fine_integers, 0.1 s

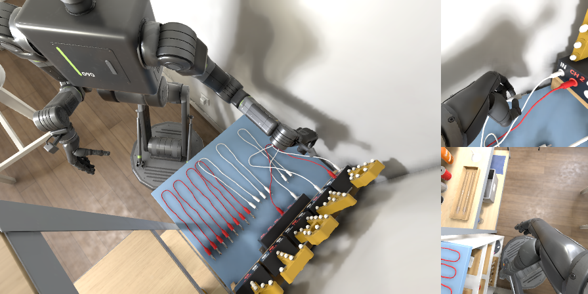R 263 -88 122, 4 69 -72, 53 -62 -57, 96, tips 15 -12 123, 21 106 124, 4 106 125, -13 107 122, -28 104 102. L 98 730 104, 20 38 -90, 76 -64 -11, 1, tips 18 -35 106, 19 -56 107, 6 -45 62, -10 -43 56, -22 -42 51. Base. Camera 449 380 940, -35 -1 -94, -12 99 3
26309,-8790,12168,-23068,-6433,-3103,9600,1501,-1208,12305,2110,10569,12423,396,10636,12531,-1253,10674,12161,-2815,10440,10220,9837,72995,10418,-25715,-11595,-5001,64,1789,-3508,10598,1858,-5636,10742,630,-4509,6247,-1038,-4300,5559,-2210,-4219,5065,0,0,0

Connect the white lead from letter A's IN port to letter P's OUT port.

26315,-8788,12162,-23067,-6431,-3097,9600,1492,-1200,12307,2112,10562,12425,393,10631,12533,-1256,10666,12164,-2816,10434,10224,14087,74483,11888,-25252,-11609,-4526,0,1789,-4008,10398,1958,-5136,10542,634,-4434,6320,-1074,-4372,5530,-2169,-4216,5054,-6,-4,4
